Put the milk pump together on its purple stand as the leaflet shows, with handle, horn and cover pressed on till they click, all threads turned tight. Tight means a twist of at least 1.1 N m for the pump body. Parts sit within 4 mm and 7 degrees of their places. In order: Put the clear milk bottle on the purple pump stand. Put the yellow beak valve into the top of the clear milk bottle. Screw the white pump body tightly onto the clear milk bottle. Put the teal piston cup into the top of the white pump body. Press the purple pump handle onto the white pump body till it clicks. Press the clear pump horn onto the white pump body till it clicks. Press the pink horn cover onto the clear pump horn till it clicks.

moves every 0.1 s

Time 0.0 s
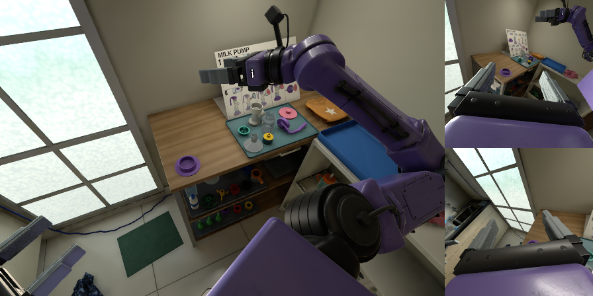C550 R494560361414529543549518585094e607585304 L430593278548507588588492453094e395562151

hold
B500500497
B500500490
B500500479
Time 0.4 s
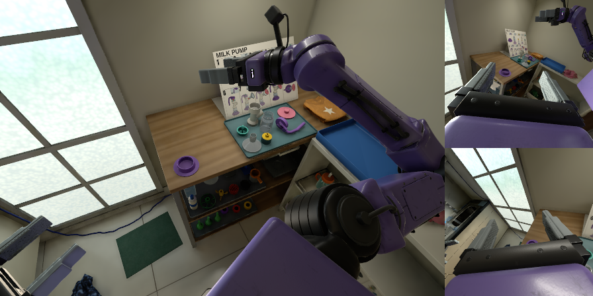C550 R494560361414529543549518585094e606585305 L430593278548507588588492453094e395562150

R501500500 B500500467
L501500501 B500500456
R502500500 B500500447
B500500439
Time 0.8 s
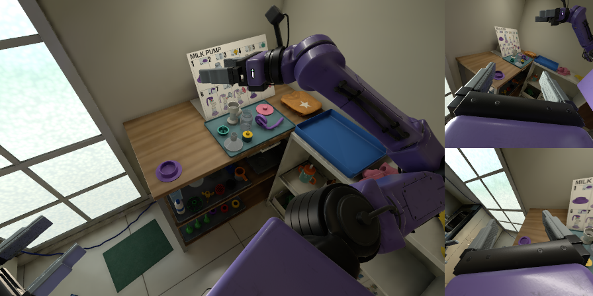C550 R495560361414529543549518585094e605585306 L431593278548507588588492453094e396562149

B500500432
R501500500 B500500425
B500500420
L501500501 B500500416
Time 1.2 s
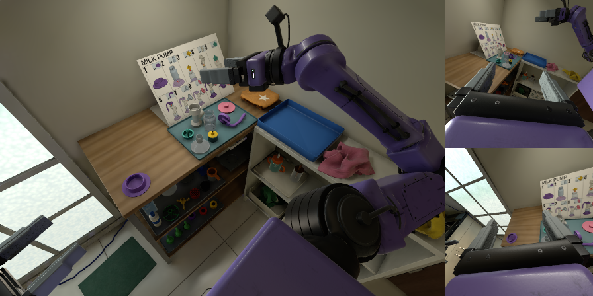C550 R495560361414529543549518585094e604585307 L431593278548507588588492453094e397562148

R501500500 B500500414
B500500412
B500500413
B500500415
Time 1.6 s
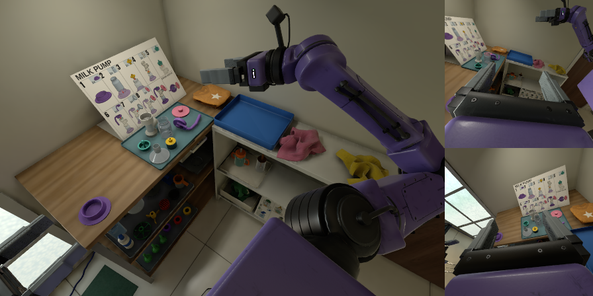C550 R495560361414529543549518585094e604586307 L431593279548507588588492453094e396562148

B500500420
B500500425
B500500431
B500500438
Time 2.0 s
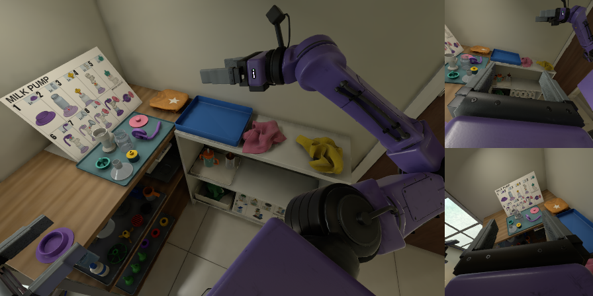C550 R495560361414529543549518585094e605586306 L431593279548507588588492453094e396562149

L500499499 B500500447
R499500500 B500500456
L499500499 B500500467
L499500499 B500500477
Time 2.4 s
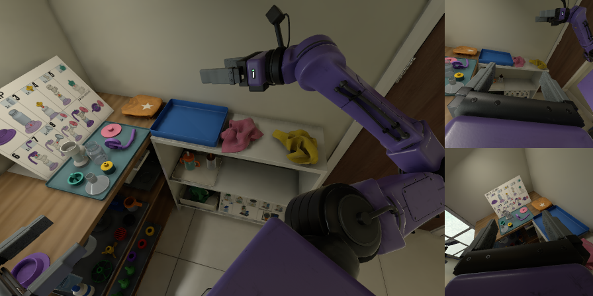C550 R495560361414529543549518585094e606585305 L431593278548507588588492453094e395562150

R498500500 L499500499 B500500489
B505500503
B517500521
R497500500 L498500500 B532501541
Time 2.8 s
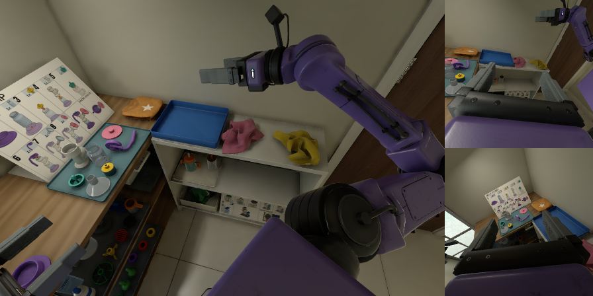C550 R494560361414529543549518585094e605585305 L430592278548507588588493453094e393562152

L495502502 B545502557
R492502503 B553503567
B555503569
L499500498 B552503565
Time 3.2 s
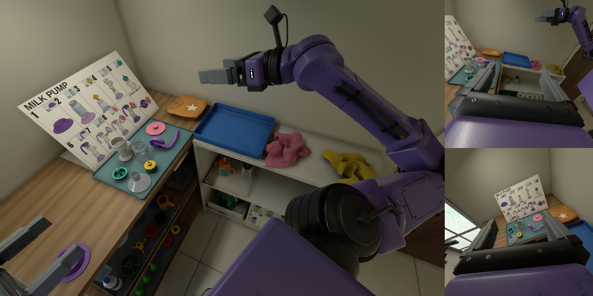C550 R494560361414529543549518585094e607585304 L430593278548507588588492453094e395562150

B543502554
B530501537
B514501517
R505498498 L504498498
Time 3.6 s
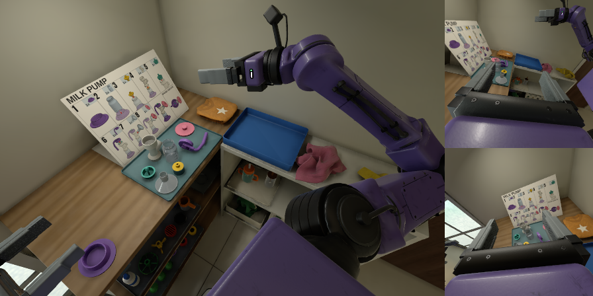C550 R494560361415530543549518585094e608585304 L431593278548507588588492453094e396562150

R507498497 L505498498
hold
hold
hold
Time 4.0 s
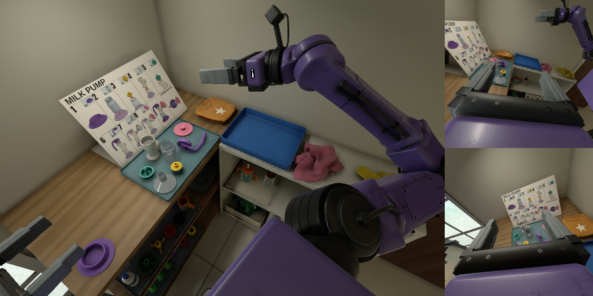C550 R495560361414529543549518585094e607585304 L430593278548507588588492453094e395562151

hold
hold
R488500498501498501500 B500500500
R472501497502495503500
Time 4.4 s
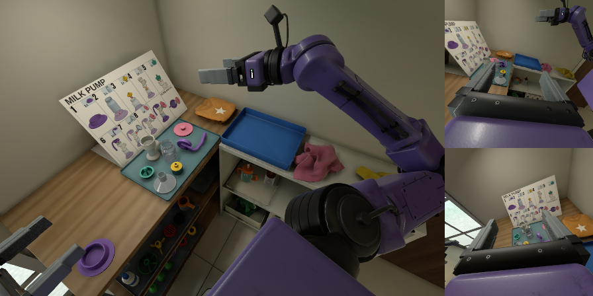C550 R494560361414529543549518586094e606585305 L430593278548507588588492453094e394562151

R450501495503492505500
R433502493504489507500
R420503490505486508500
R412507486505484509500
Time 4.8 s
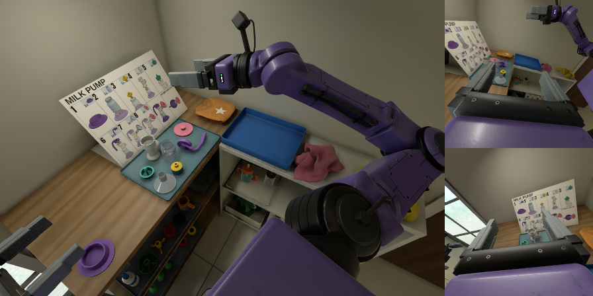C550 R477560359409522535539518590094e601580317 L430593278548507588588492453094e394562151

R409512481505482509500
R409519476505481508500
R413527470505480506500
R419535466505479505500
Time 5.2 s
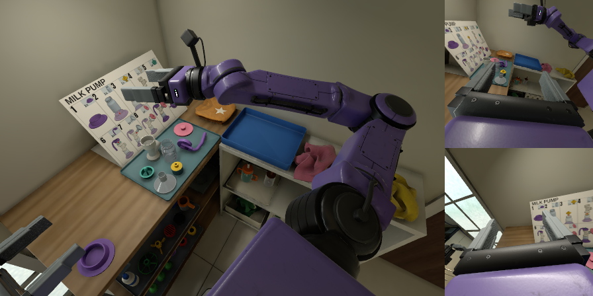C550 R447566352402513516517515597094e586573334 L430593278548507588588492453094e395562151

R432544463505480502500
R446551463506481499500
R466557466507483495500
R483559470508485493500
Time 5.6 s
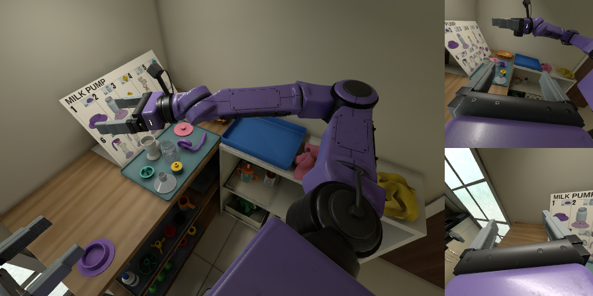C550 R431581341401513497498509600094e571571344 L430593278548507588588492453094e395562151

R500553478508488492500
R511547486507491492500
R518541493507494492500
R523539498507495492500e503463492
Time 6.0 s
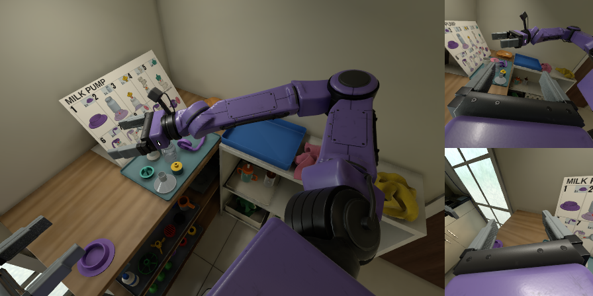C550 R434595336403521489489501599094e569565344 L430593278548507588588492453094e395562151

R529540504507496490500e504458489
R535541510507496489500
R541542518508497487500
R550546528509498484500
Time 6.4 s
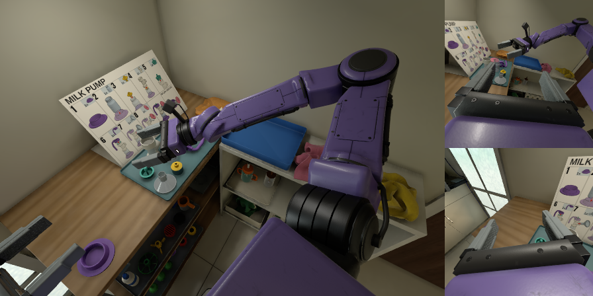C550 R442605338406531486484496599094e570553341 L430592278548507588588492453094e395562151

R556549540509498481500
R556550552508499478500
R549547560506501477500
R534543561503502478500
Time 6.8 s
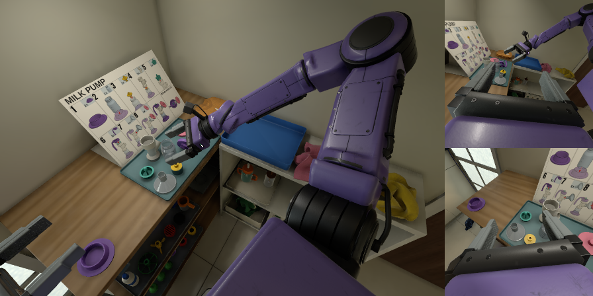C550 R457620351414549489482490598094e564538336 L430592278548507588588492453094e394562151

R517541558500503480500
R498539553497504482500
R483536546495505485500
R477531536495505488500
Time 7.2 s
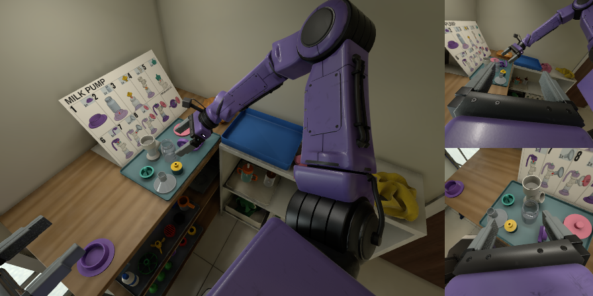C550 R459633370426566491484496599094e546533338 L430592278548507588588492453094e395562151

R478524526495504491500
R485515515
hold
hold
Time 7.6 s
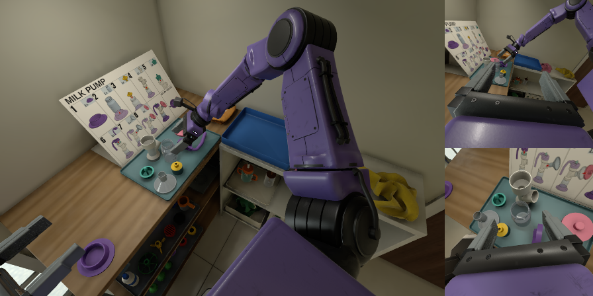C550 R455637375430570490486500599094e533536339 L430592278548507588588492453094e395562151

hold
hold
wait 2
R493511500500500499485
R486522501500500499478
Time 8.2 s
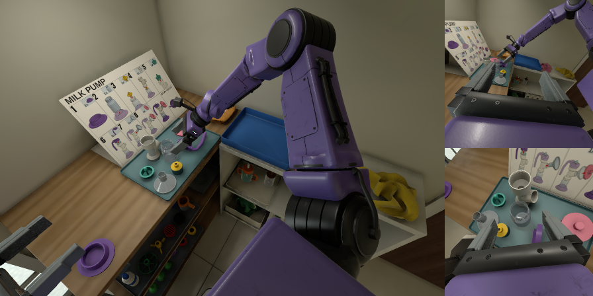C550 R454638375430570490487500599094e532537340 L430592278548507588588492453094e395562151

R480532500
R477534500
R479530499
R482524498
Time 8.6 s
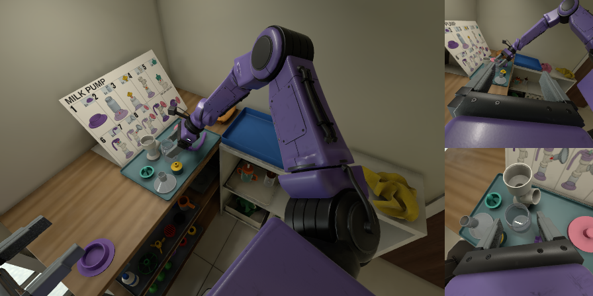C550 R448647375430571490486500599072e526545342 L430593278548507588588492453094e395562151

R488516498
hold
hold
R499500501501501500468
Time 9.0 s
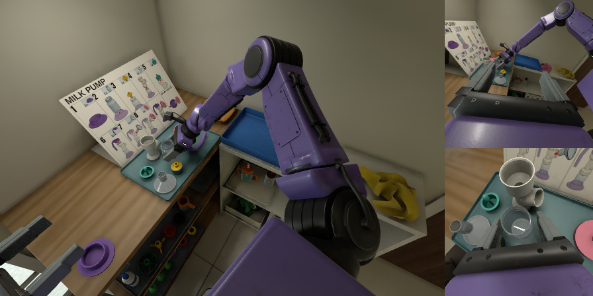C550 R445651374430571490486500599072e524548344 L430592278548507588588492453094e395562151

R500500501
hold
R500500500500500500500
hold
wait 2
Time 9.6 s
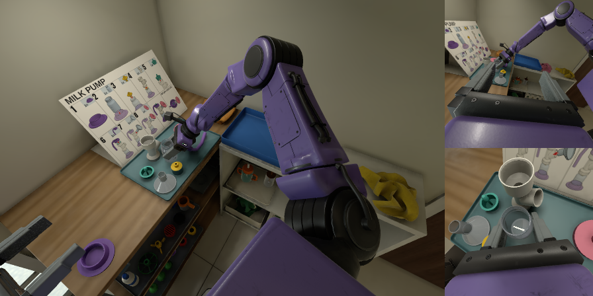C550 R445651375430571491487500599052e524548344 L430592278548507588588492453094e395562151

R501488499 L489504498502496500500
R501476497 L475509496503491500500
R503462489500501500500e512468488 L456516493506483501500
R504453478500503499500e517458482 L441522489508477501500
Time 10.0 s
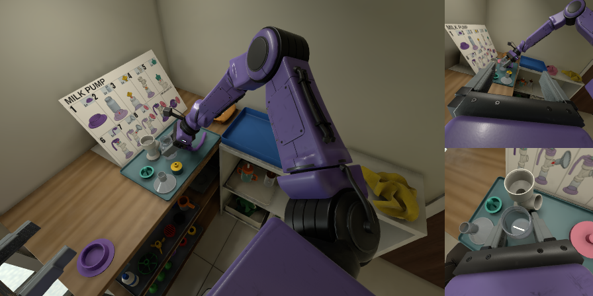C550 R445645373430571491488500599052e525544342 L423595277539504592592494461094e396566147

R505446464e521450475 L430531484506471502500
R505444453 L424540479502467503500
R500450442500498498500 L427549473496465503500
R493461434500494498500 L434557468490466503500e535536467
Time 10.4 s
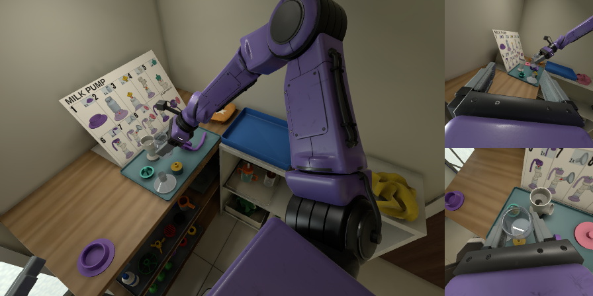C550 R446629360431572493489499599052e531529334 L401607271506502600600498494094e403578138

R482476426500487498500 L451561463484472502500e543540467
R475488422499482499500 L467562460480479500500
R473498430499481499500 L485553464482488499500
R477504443499483500500 L498541470485495499500
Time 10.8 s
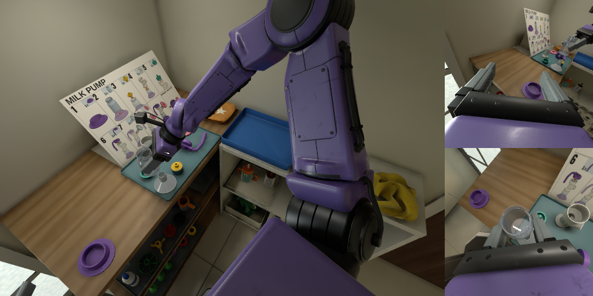C550 R440625338434573482473500596052e529522327 L391625259485519597599499516094e416589129

R480508454499486500500 L505531475489501499500
R482509461499487500500 L509526479491503499500
R481512458499485500500 L513526479493505499500
R476518446500480500500 L519532474494507499500
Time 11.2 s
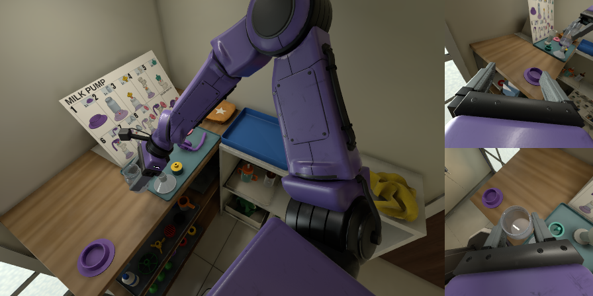C550 R434628325438573472459501591052e522523327 L393633252487529595599499514094e417581126

R473525434500475501500 L523535470495509500500
R473531430500473501500 L522533471496508500500
R476532437499474502500 L518525478498507500500
R482528451499479502500 L512515487
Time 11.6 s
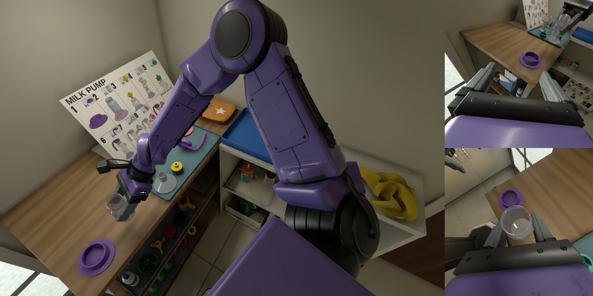C550 R427637305447572456436500577052e510530327 L399642244494532595600500506094e417575126

R488521466499484502500
R493513481 L503503498
hold
hold
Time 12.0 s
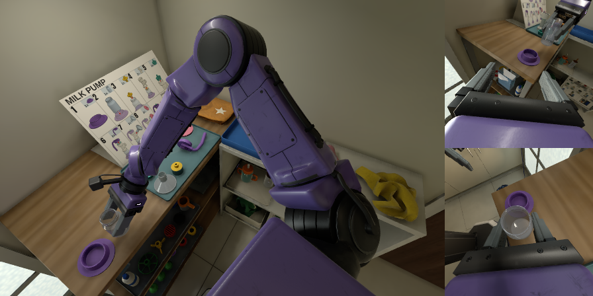C550 R425641298451571450428500570052e503536327 L401644243496532595600500505094e417575126

R500500499
hold
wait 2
R492501492
R482501483
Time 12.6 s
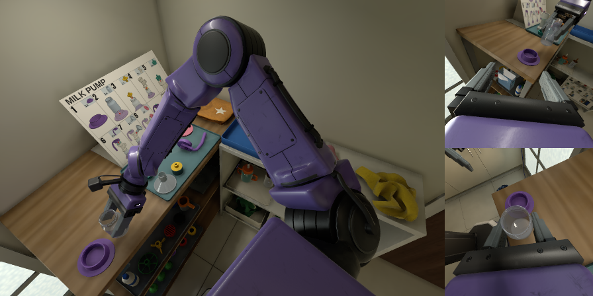C550 R424641297451571450428500570052e503536327 L400644243496532595600500505094e417575126

R471502471
R464502464
R464503463
R467504467500501500500
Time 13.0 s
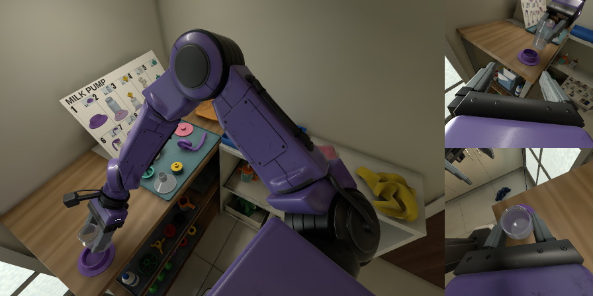C550 R414642287451572450428500570052e495538322 L401644243496532595600500505094e417575126

R476508476
R485513485
R493519493
R498522497500500500500
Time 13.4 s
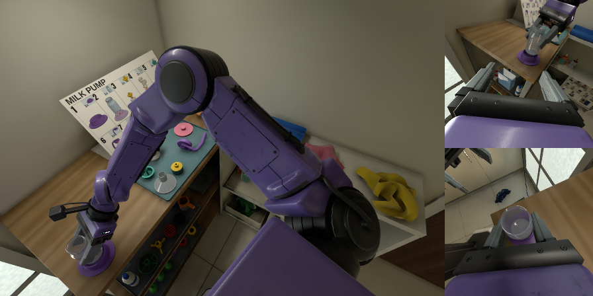C550 R409646282451572450429500570052e489542319 L401644243496532595600500505094e417575126

R499522499
R500519500
R500513499
R500507500
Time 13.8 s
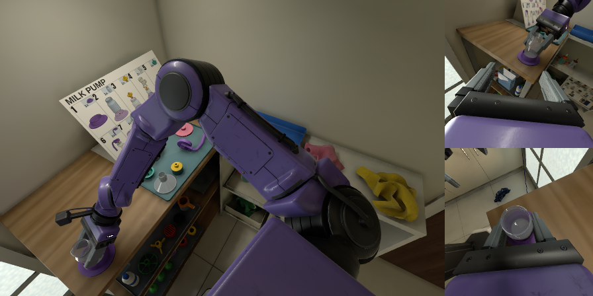C550 R409651282451572450429500570052e488547320 L401644243496532595600500505094e417575126

hold
hold
hold
R501500500500500500520
